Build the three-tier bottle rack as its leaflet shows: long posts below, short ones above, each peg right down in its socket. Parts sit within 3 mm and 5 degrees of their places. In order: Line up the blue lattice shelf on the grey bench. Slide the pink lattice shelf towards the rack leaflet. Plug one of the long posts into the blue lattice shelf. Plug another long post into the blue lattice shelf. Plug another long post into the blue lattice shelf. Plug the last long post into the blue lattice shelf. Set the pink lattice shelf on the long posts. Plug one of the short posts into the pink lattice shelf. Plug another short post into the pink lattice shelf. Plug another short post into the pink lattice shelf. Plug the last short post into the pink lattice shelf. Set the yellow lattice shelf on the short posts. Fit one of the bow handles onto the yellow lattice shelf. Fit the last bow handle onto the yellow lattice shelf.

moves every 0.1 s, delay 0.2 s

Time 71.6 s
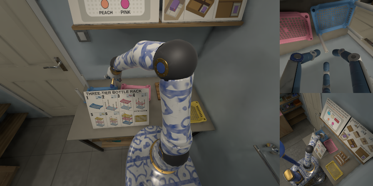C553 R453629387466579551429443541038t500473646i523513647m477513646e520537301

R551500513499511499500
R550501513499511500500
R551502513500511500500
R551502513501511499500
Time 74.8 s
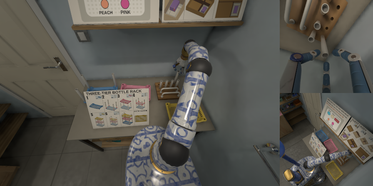C553 R583651426506598520492481598038t500473646i523514647m477513646e561573336

R500508500t500504500i495497500m504498500
Rt500504500i495497500m504498500
Rt500504500i495497500m504498500
Rt500504500i495497500m504498500
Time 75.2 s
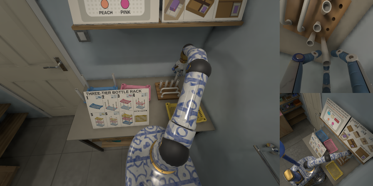C553 R583657426506598520492481598028t500477646i519511647m481511646e561574336

Rt500504500i495497499m504497500
Rt500499500i499500499m504497500
Rt500499500m504497500
Rt500504498i494496497m504498498
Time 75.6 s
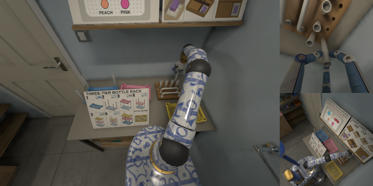C553 R583657426506598520492481598018t500481647i514508647m485509647e561574336

Rt500510496i488493494m508496495
Rt500512496i487492494m509495494
R500498499i489492494
R500489499t500510496m510495495
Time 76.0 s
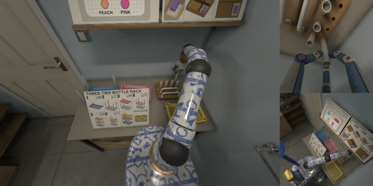C553 R583657426506598520492481598017t500481646i513508646m487507647e561574336

R500479499i490491494
R498471493504500498500i490490494
R495465486509500497500
R493459478512500496500t500510495i489490493m510494494
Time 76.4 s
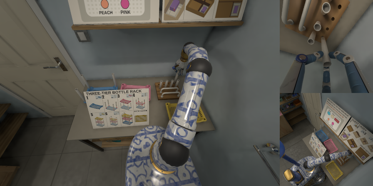C553 R583652426506598520492480598015t500483647i512508646m487508646e561572335

R491457474514500495500
R486458472514498495500t500512495i487489492m511493494
R481462472512495495500t500510496i490491494m508495496
R475474478507490494500t500511495i488490493m510494495
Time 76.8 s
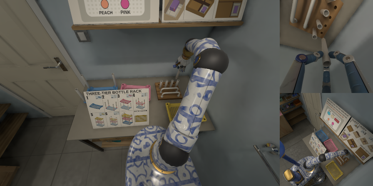C553 R581635418513592537490464593015t500482647i512508646m488507646e556551319

R468485486503486494500t500513494i487489492m511493494
R466491490501484494500t500514493i485488490m513492492
R466493491501483493500
R465493491501483493500t500513494i487489492m511493494
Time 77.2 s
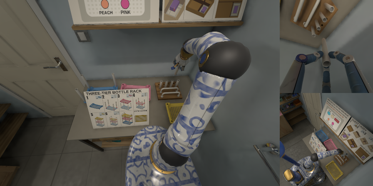C553 R570622409514585551474453585015t500482647i512508646m488507646e547538302

R465493491501483493500i486487491m513492493
R466494491501484494500t500512494i488489492m510494494
R467495491501484494500t500511495i490489493m509495495
R467496491501483494500t500510495i491490494m508495496
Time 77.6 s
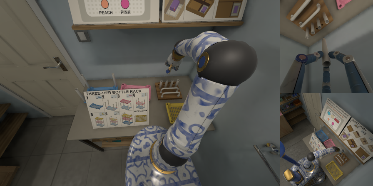C553 R554619405510582556448456573014t500482647i512507646m488507646e542534295

R466497491501483494500
R466498492501483493500t500512494i490490493m508495495
R467500492501484493500t500511495i491490494m507495496
R468501492501484494500
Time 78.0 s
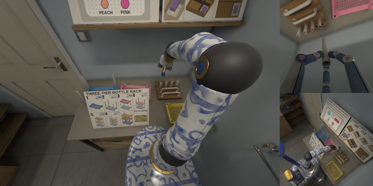C553 R539617401503580560428461557015t500482647i512507646m488507646e538532289

R467501492501483494500
R468502492500483494500
R467503492500483494500
R468503492501484494500
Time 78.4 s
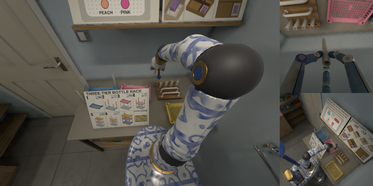C553 R524617397497579561412468536015t500482647i512507646m488507646e535531286

R467503492501483493500
R467503492501483493500
R468504492500483494500
R468503492500484494500e502501505
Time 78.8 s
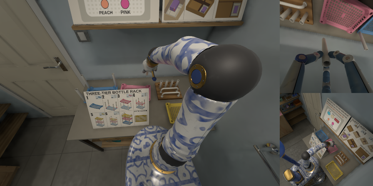C553 R509618394490579560403478512015t500482647i512507646m488507646e533531285

R468503492500484494500
R468504492499483494500
R468505493498483494500t500512494m506495496
R469505494497483494500
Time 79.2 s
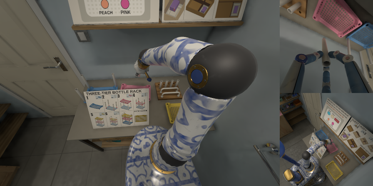C553 R495619390483580557402488488015t500482647i512507646m488507646e533531287

R470506493495483494500
R471507493494484495500m506495497
R471507494493484495500
R473507495493485495500
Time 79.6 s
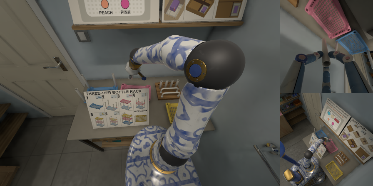C553 R481622386477585548407496463015t500482646i512507646m487507646e534533293

R474508495492486495500
R474509495491486495500
R476509496490486496500
R476509495490486496500
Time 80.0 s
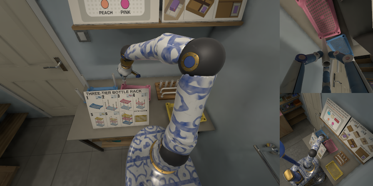C553 R468626383475591533418498443015t500482646i512507646m487507646e534538306

R475509495490486495500
R474509495490486495500
R475509496491486495500
R476509496491486495500
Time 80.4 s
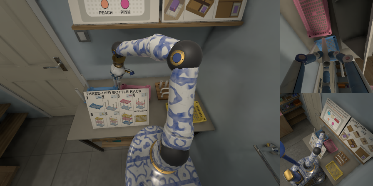C553 R457630380478597513432494427015t500482646i512507646m487507646e531547320

R476511495491486495500
R481517496493490497500
R488523497495494498500
R495524499498497499500
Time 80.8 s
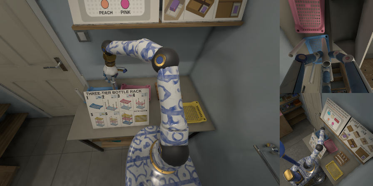C553 R447635378485599495448488415015t500482646i512507646m487507646e521559331

R498521500
R500512500
Rt501513494i490489494
hold
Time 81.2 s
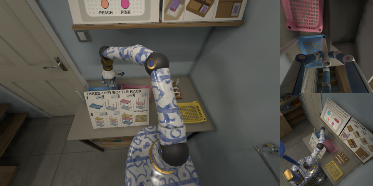C553 R443645377488599490453485413015t500482646i512507646m487507646e516566336

hold
R501501499i490489493
R501503498
R501504498
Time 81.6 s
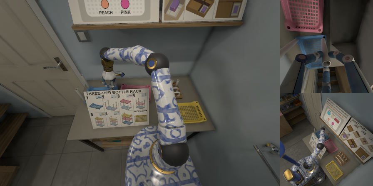C553 R443647377487599490453485413015t500482646i512507647m487507646e516566336

R501504499t501514493i490488492m507494496
R501505500t501514493i489488492
R500505500
R500505500m508494495
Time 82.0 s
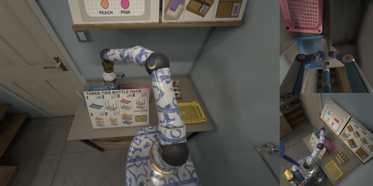C553 R444648376487599490453485413015t500482646i512507647m487507646e517566336

R500505499t501514493i489487492
R500505500
R500506500t501514493m509494495
R500506500t501515493i488487491
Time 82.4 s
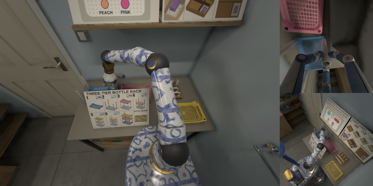C553 R444651376487599490453485413015t500482646i512507646m487507646e517567337

R500505500t501515493
R500505500t501515493
R500505500
R500500500
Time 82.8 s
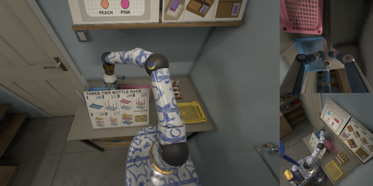C553 R444653376487599490453485413015t500482646i512507646m487507646e516568337

Rt501515492i488486491m509493494
R500500500
hold
hold
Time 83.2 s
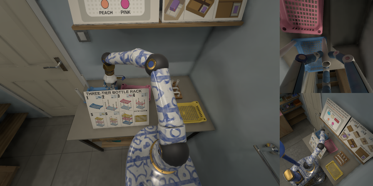C553 R444654376487599490453485413014t500482646i512506646m488507645e516568337

hold
Rt501515493i487489492m508493496
Rt500507497i494494497m504497498
Rt500499500i500499500m501500500
Ri501500500m499500500
Rt500499500i502500500m499501500
Rt500499499i502501499m498501499
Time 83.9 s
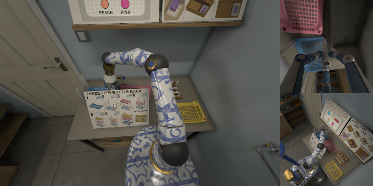C553 R444654376487599490453485413017t500480647i513507647m487507646e516568337

Rt500497499i503501499m497502499
Rt500491500i510506500m492505501
Rt500493500i509505500m492505501
Rt500497501
Ri502502500
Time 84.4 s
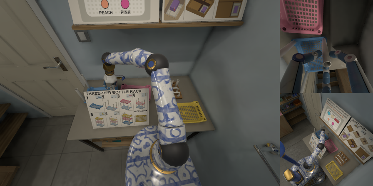C553 R444654376487599490453485413026t500476646i517509646m483509645e516568337

R500499500
hold
R500498500
R501497500
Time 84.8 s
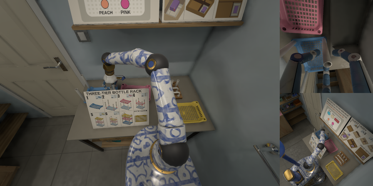C553 R444654376487599490453485413037t500473647i523513646m477513646e516568337

R501491499
R500483499i501500501m499501501
R501478504502502501500t500494500i506503501m494504501
R503477510505506503500t500492500i507504500m493504500
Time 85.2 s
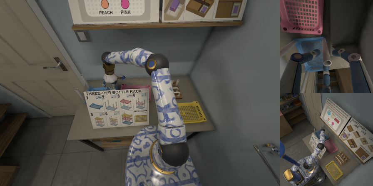C553 R444652376487599490453485413037t500473647i523514646m477513646e517567337

R505481515508509505500
R507490518510511507500
R507496520511512507500
R507497521511513507500
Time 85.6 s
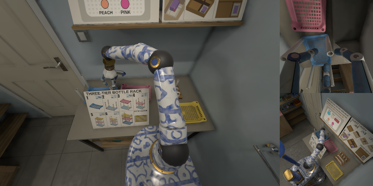C553 R445643380482598498446489416051t500466647i529517647m471517647e520561333

R506497520511513508500
R507498520511513508500
R507498521511513507500
R507498521511513507500
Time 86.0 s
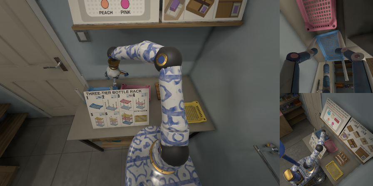C553 R448641390473595518432495427054t500465647i530518646m470517646e524555329

R509498520511513507500
R512499519510514507500
R515501518508515508500
R517502517506516508500
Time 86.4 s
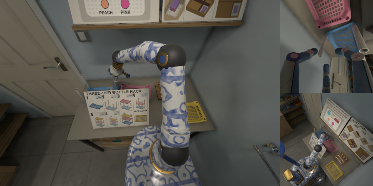C553 R451640400469587539419497441054t500465647i530518646m470517646e524551324

R521503515505517508500
R523504513503516508500
R525505512501516507500
R528507511499517507500
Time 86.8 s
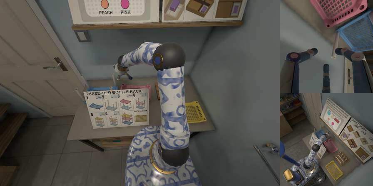C553 R458641408470579554408491461054t500465647i530518646m470517646e520547319

R529508508498517508500
R530508508498516508500
R531508508497516508500
R530508508496516508500
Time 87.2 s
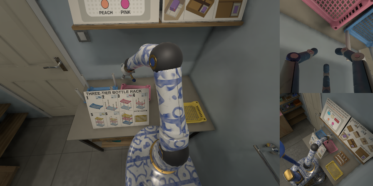C553 R470643412474576560403479485054t500465647i530518646m470517646e518546317

R530509506496516508500
R529509504495515507500
R529510502494515508500
R528510501493514508500
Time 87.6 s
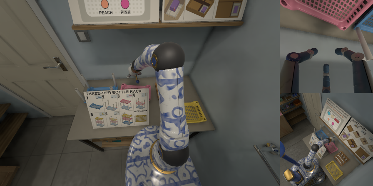C553 R484647416479576561406467509054t500465647i530518646m470517646e520547318

R526510498491513508500
R525511495489512509500
R524512493488510509500
R522511491488509509500
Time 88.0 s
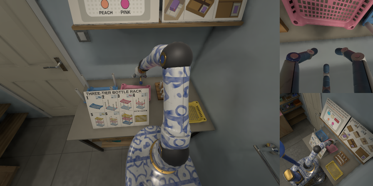C553 R496652416483581557415458533054t500465647i530518646m470517646e528548321

R520511489487508510500
R518511488486507510500
R518511487486506510500
R518511487486506510500
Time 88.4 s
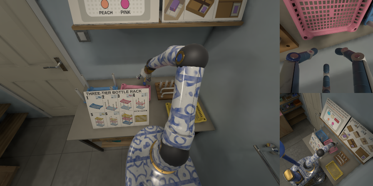C553 R506657412478587544428455553054t500465647i530518646m470517646e543552324

R518512487486507510500
R518512487486507510500
R518512487485506510500
R519512486486506510500
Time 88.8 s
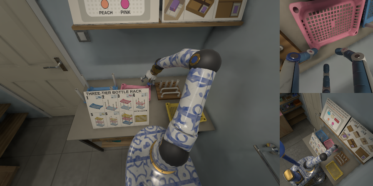C553 R514662406469591528441459569054t500465647i530518646m470517646e556557326

R519512487486507510500
R518512487486506510500
R513518489488505508500
R506525493492504505500
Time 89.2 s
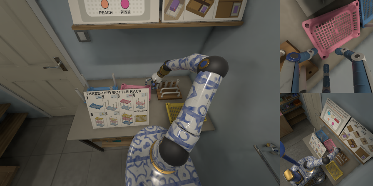C553 R522668400458590512455467583054t500465647i530518646m470517646e567565327

R500528497496502503500
R496526499
R497517500
R499507500
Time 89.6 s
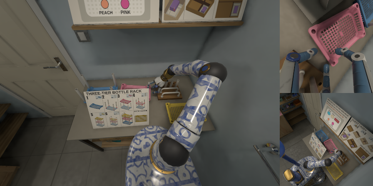C553 R525678396450586503462475589054t500465647i530518646m470517646e573574330

hold
hold
hold
hold
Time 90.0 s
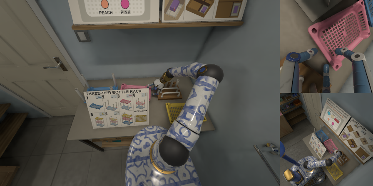C553 R524683396450586503462475589054t500465647i530518646m470517646e573577332

R497505501500501500500
R495511502
R497515502e502512505
R499514500
R500508499
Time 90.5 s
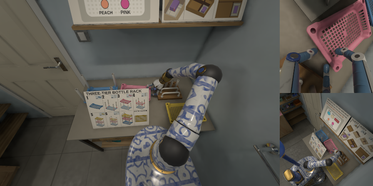C553 R523685396450586504463475589054t500465647i530518646m470517646e572578333

hold
R500500500
hold
R500500500
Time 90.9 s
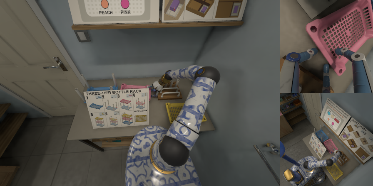C553 R523689396450586504463475589054t500465647i530518646m470517646e573581334

R500502500
R500505500499501500500
R501506500
R501505500
R501505500
R500505500
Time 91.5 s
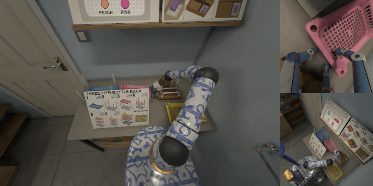C553 R523691396450586503464476590054t500465647i530518646m470517646e573582335

R500500500
hold
hold
hold
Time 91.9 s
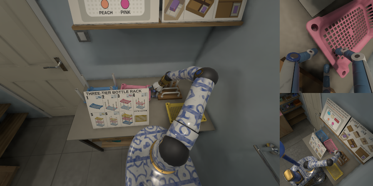C553 R523692396450587503464476590053t500465647i530518646m471517646e573583335

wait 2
Rt500501500
R499499500501499500500t500505500i496498500m503498500
R498498500
R498499500t500505500i496498500m504498500
R498500500t500505500i496498500m504498500
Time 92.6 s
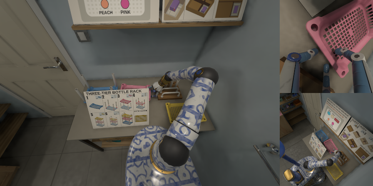C553 R523692396450587504463475589049t500468647i529517646m472516646e573583335

R498500500t500505500i496498500
Rt500505500i496497500m504498500
R499500500t500505500i496497500m503498500
R498500500t500505500i496497500m503498500
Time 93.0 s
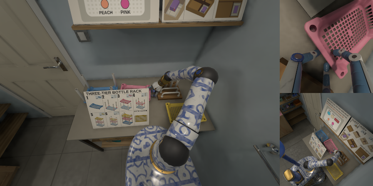C553 R522692396450587504463475589038t500474647i524514646m476514646e573583335

Rt500505500i496498500m503498500
R499500500t500505500i496498500m504498500
R499501500t500505500i496498500
R498501500t500505500i496498500m504498500
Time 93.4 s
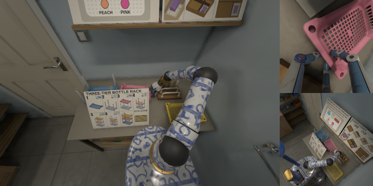C553 R522692396450587504463475589027t500481647i519511646m479512646e573583335

Rt500505500i496498500m504498500
R498500500t500505500i496498500m504498500
Rt500506500i498499500m504498500
R499500500t500506499i500500499m504498500
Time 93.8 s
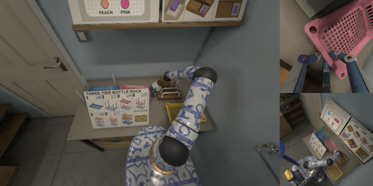C553 R521692396450587504463475589017t500486647i515509647m484510646e572583335

R499500500t500507499i500499499m504497500
Rt500507499m504497500
Rm504497500
Ri499498499m504498500
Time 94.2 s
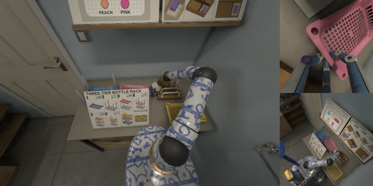C553 R520692397450587504463475589011t500492647i516511647m488507646e572583336

Rt500502499m504498500
Rm505497500
Ri499498499m503498499
Rt500511494i487492494m512493492
Rt500520488i477486486m522487483
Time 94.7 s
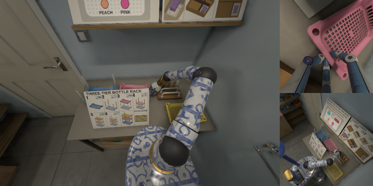C553 R520692397450587504463475589008t500494647i517511647m492505648e572583336

Rt500525483i470482478m528483475
hold
R500500500500500499500i474483480m525482477
hold
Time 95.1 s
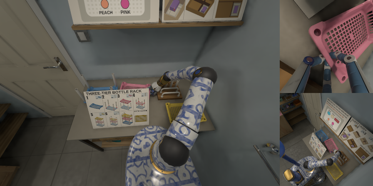C553 R520692397450586504463474589001t500497646i513509645m497506645e572583336

hold
hold
hold
R500500499
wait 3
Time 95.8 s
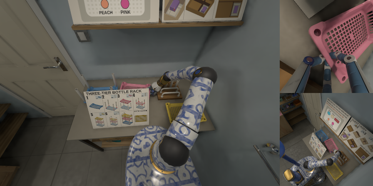C553 R520692396450586504463474589001t500497646i512510645m497506645e572583335

R500494500500500502500
R500488500500500505500
R501483500501500507500
R501481500501500508500
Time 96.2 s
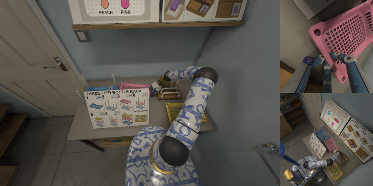C553 R520690396448585504464473589001t500497646i512509645m497506645e573583335

R500480500501500508500
R501480500501500509500
R501483499501500508500
R501486499501500507500
